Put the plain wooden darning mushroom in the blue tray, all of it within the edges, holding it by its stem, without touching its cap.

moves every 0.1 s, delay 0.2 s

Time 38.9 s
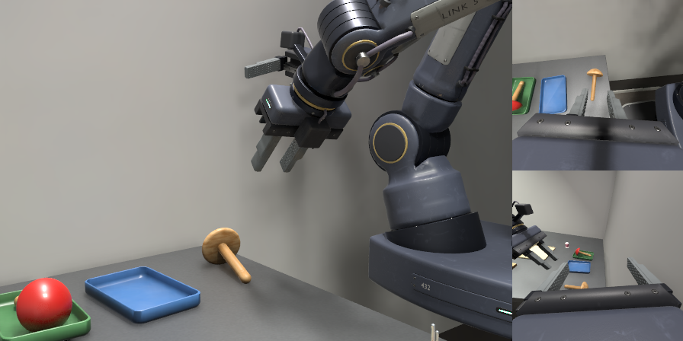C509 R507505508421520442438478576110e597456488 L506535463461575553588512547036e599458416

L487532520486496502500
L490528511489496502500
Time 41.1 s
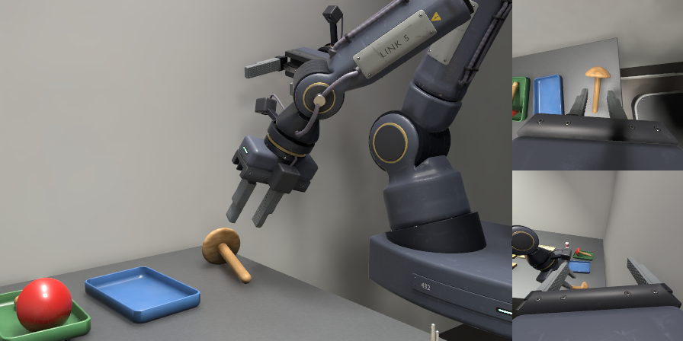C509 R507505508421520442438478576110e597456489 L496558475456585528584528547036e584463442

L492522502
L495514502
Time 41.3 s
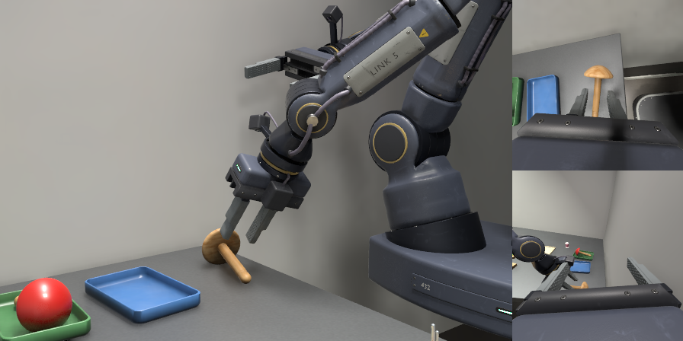C509 R507505508421520442438478576110e597456489 L494565475456585528584528547036e579467442

L498509501
hold
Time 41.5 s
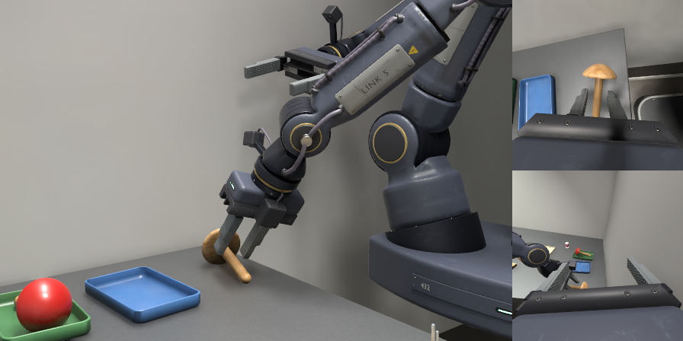C509 R507505508421520442438478576110e597456489 L491570475455585528583528547036e576470442

L501500500
hold
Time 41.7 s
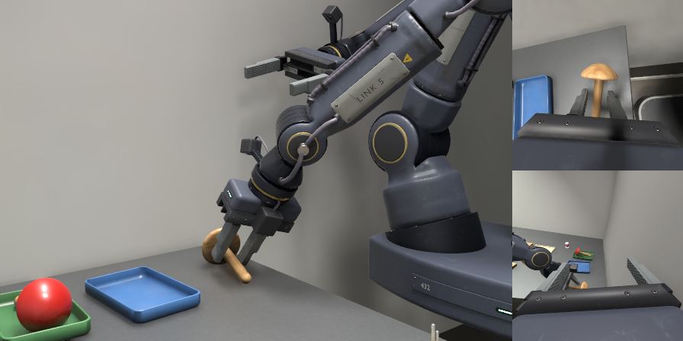C509 R507505508421520442438478576110e597456489 L491572476455585528583528547036e574472442

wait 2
L501499500500500500464
hold
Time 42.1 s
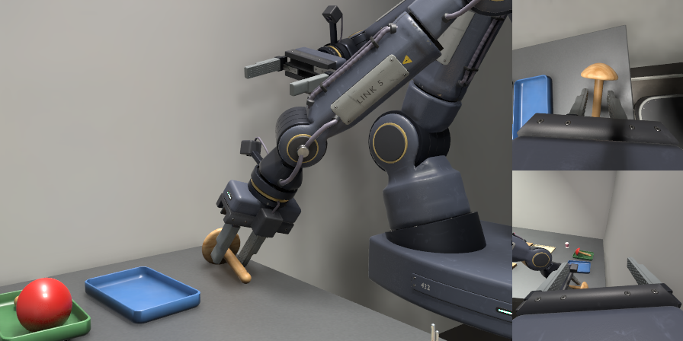C509 R507505508421520442438478576110e597456489 L491573476455585529583528547036e574472442

hold
hold
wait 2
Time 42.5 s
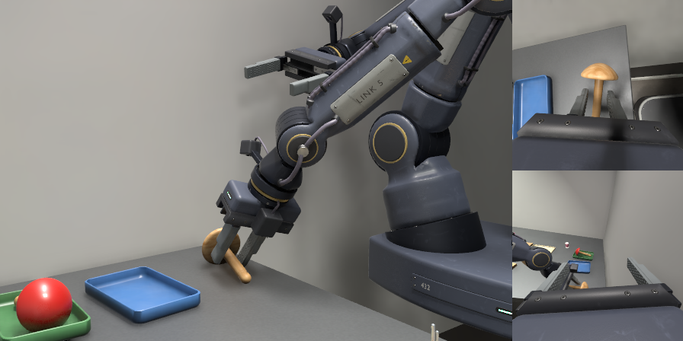C509 R507505508421520442438478576110e597456489 L491573476455585529583528547028e574472442

hold
hold
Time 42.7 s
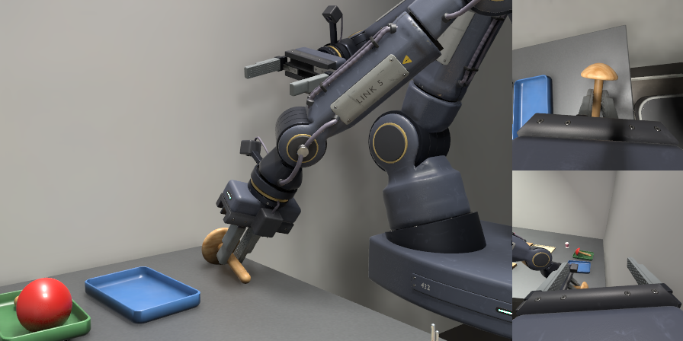C509 R507505508421520442438478576110e597456489 L491573476455585528583528547015e574472442

L501496500
L500489499
L497479497500499500500
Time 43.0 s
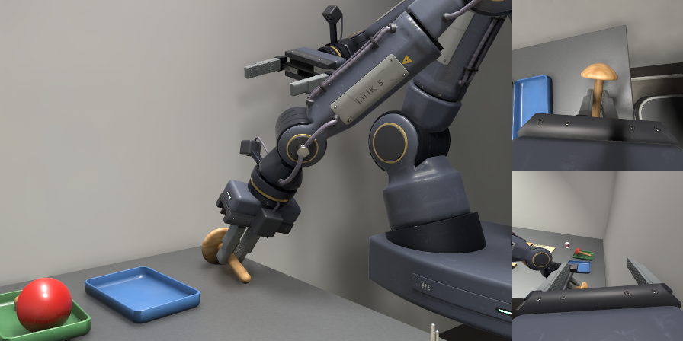C509 R507505508421520442438478576110e597456489 L491572476455585528583528547015e574472442

L493471493500497500500
L487469486500494500500
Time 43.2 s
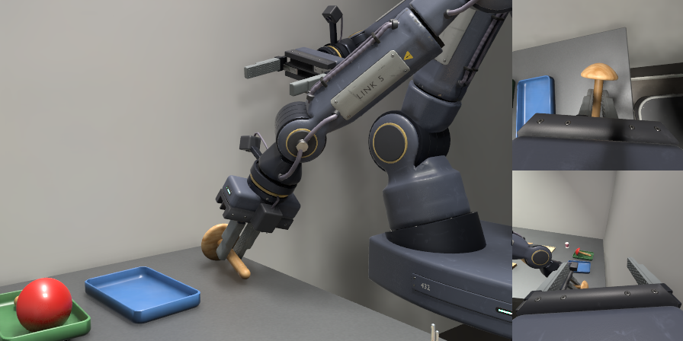C509 R507505508421520442438478576110e597456489 L490570475455585528583528548015e575471442

L479470478500493501500
L473475472500493501500
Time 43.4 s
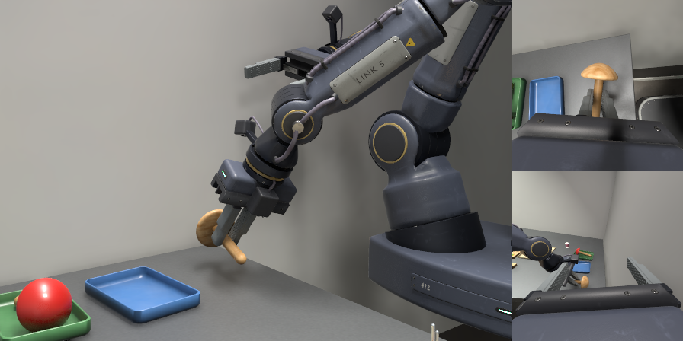C509 R507505508421520442438478576110e597456489 L488563473455585527582528550015e577469443

L469483468500492500500
L467492467500492500500
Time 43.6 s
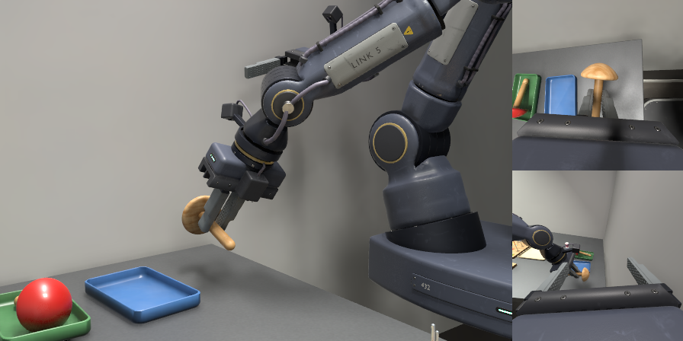C509 R507505508421520442438478576110e597456489 L483557468453585524579528555015e578468443

L466499466499492501500
L469507468499493501500
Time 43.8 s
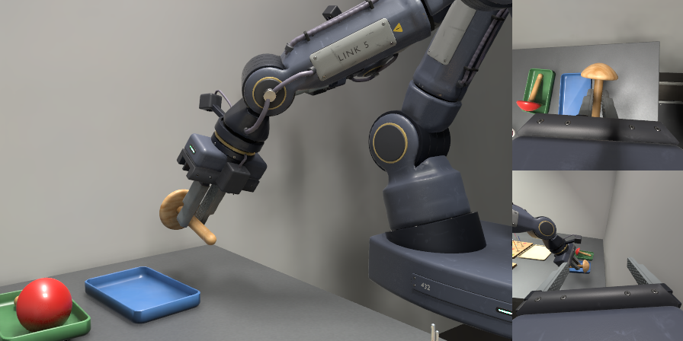C509 R507505508421520442438478576110e597456489 L476554461452585522576528559015e575470442

L475515475500494501500
L483518482500495501500
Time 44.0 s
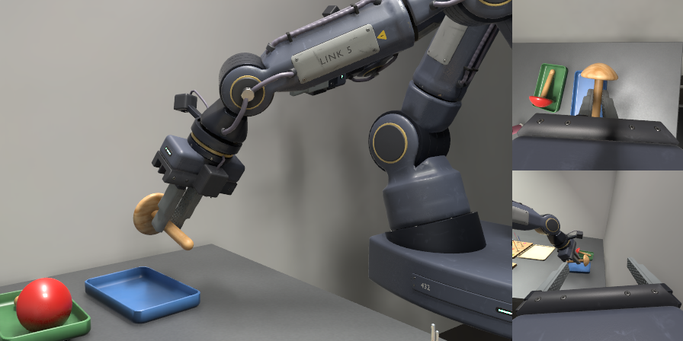C509 R507505508421520442438478576110e597456489 L468555454451585518572528563015e571475441

L492516490500497501500
L498511497500498500500
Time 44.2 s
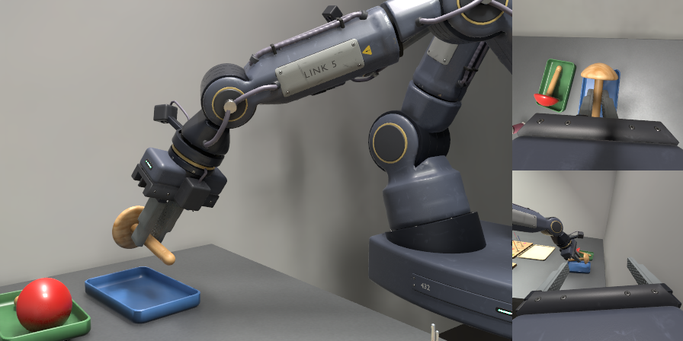C509 R507505508421521442438478576110e597456489 L463559449450585516569528566015e567480440

L500505499
hold
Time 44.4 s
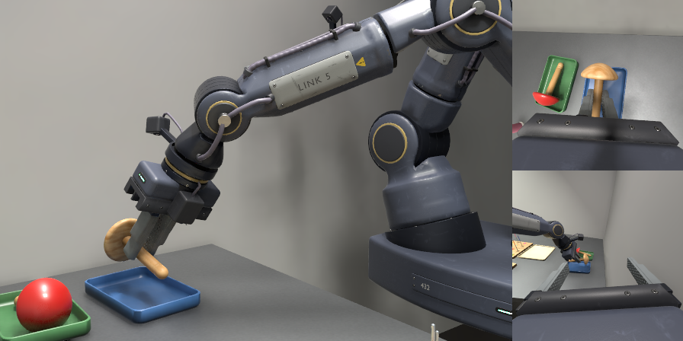C509 R507505508421520442438478576110e597456489 L461562447449585515568528567015e564483439

hold
hold
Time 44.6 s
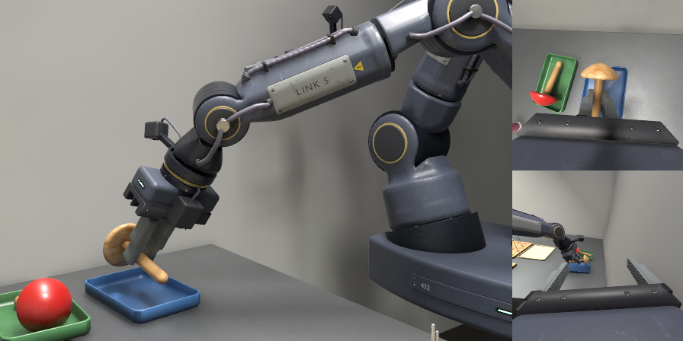C509 R507505508421520442438478576110e597456489 L461563447450585515568528568015e564484440

hold
L501508500
L501516500501500501500
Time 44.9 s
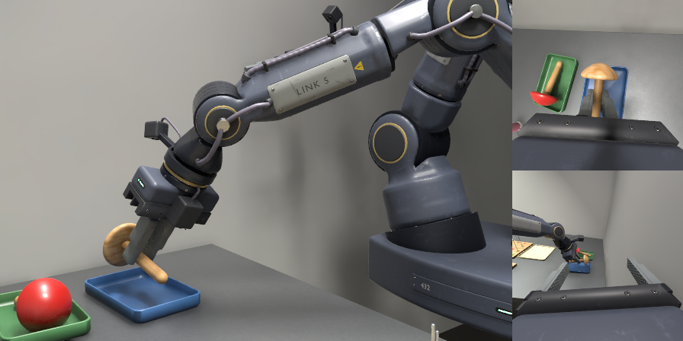C509 R507505508421520442438478576110e597456489 L461563447450585515568528568015e564484440

L501518500
L501513500
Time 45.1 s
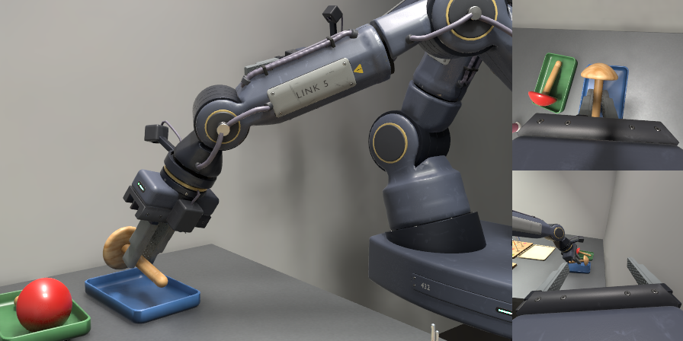C509 R507505508421520442438478576110e597456489 L461566447449585515568528568015e563485439

L501509501
L501505500
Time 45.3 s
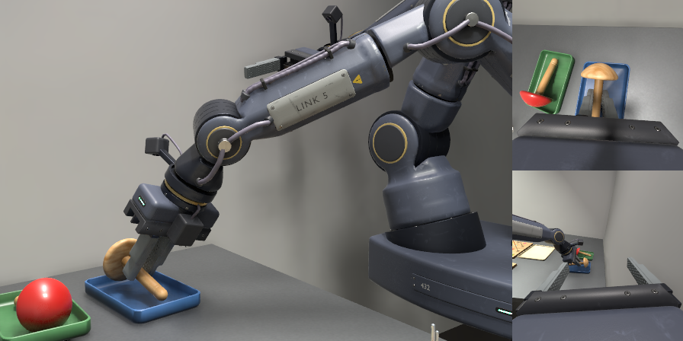C509 R507505508421520442438478576110e597456489 L461569447449585516568528568015e562486439

hold
hold
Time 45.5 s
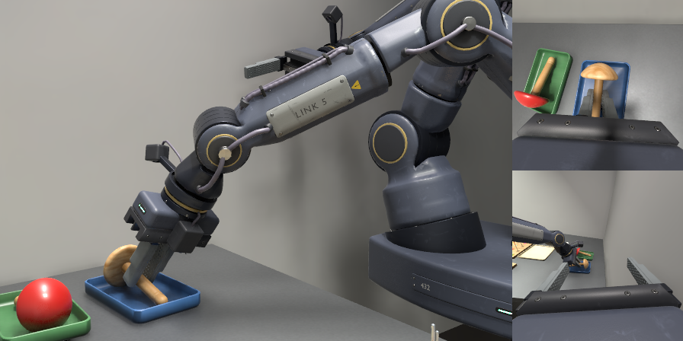C509 R507505508421520442438478576110e597456489 L461571447449585516567528568015e562487439

hold
L501499500500501500523
hold
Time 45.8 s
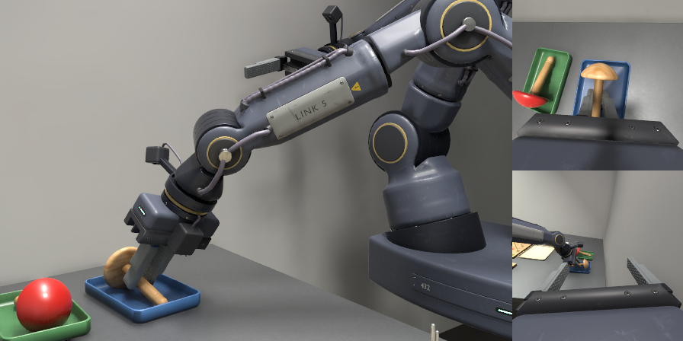C509 R507505508421520442438478576110e597456489 L461571447449585516567528568015e561488439

hold
hold
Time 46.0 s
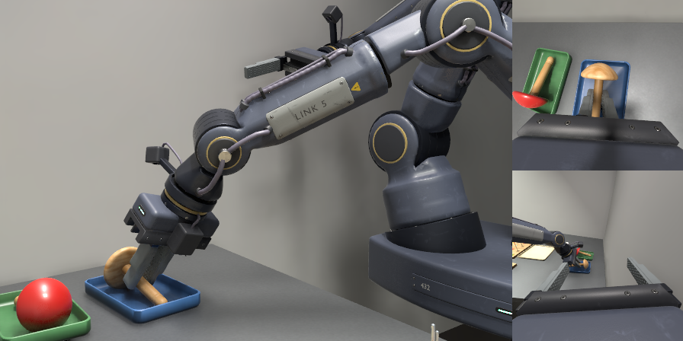C509 R507505508421520442438478576110e597456489 L461572447449585516568528568015e561488438

hold
hold
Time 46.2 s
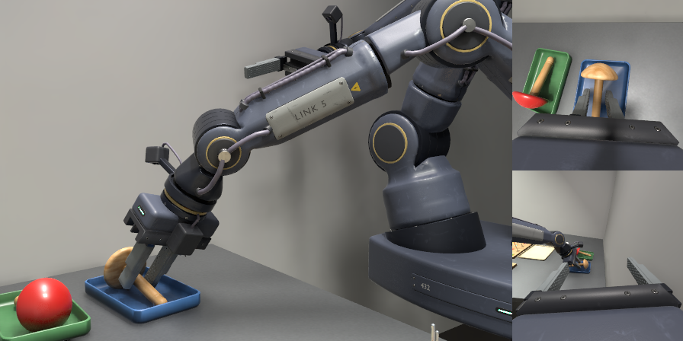C509 R507505508421520442438478576110e597456489 L461571447449585516568528568036e561488438

L503496500
L505491501
L507483501
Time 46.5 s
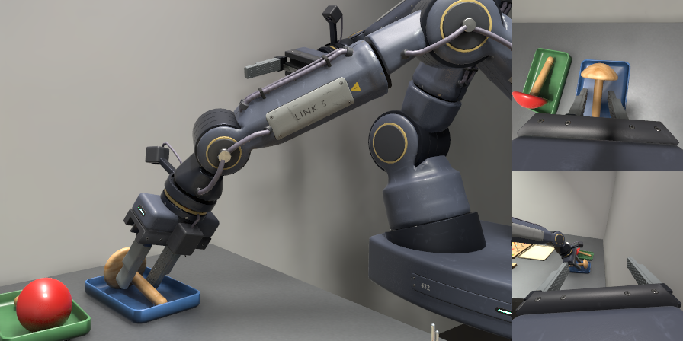C509 R507505508421520442438478576110e597456489 L461571447449585516568528568038e561488438

L511475501
L515467500
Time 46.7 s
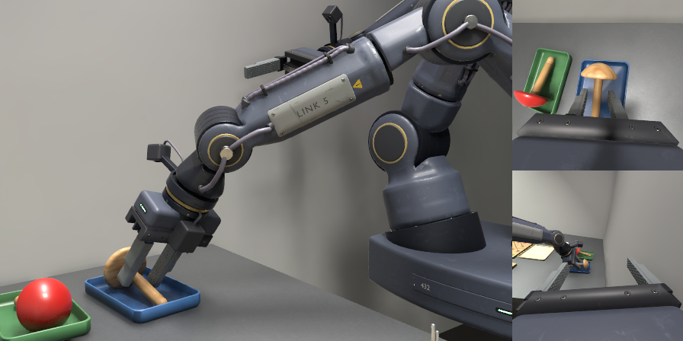C509 R507505508421520442438478576110e597456489 L462570447449585516568528568038e562486438

L519461500
L521459500
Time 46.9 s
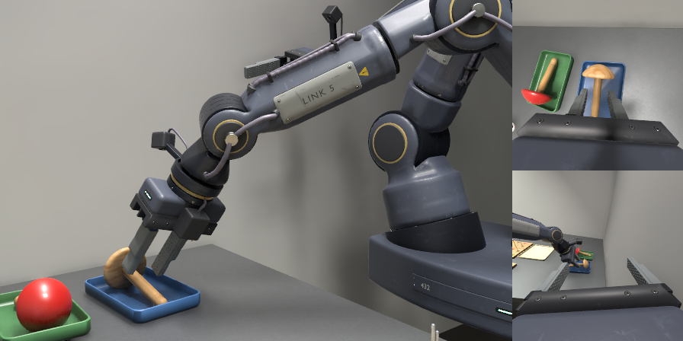C509 R507505508421520442438478576110e597456489 L464565447449584516568528568038e565482439

L522460501
L520466500
